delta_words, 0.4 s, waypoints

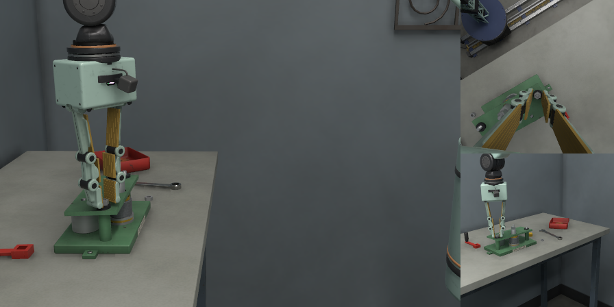R -233 329 1007, 0 100 0, -63 0 -77, 27. Base. Camera 440, 0 25 97, 100 0 0

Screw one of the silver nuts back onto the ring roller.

R right 0 close 16 B500500500
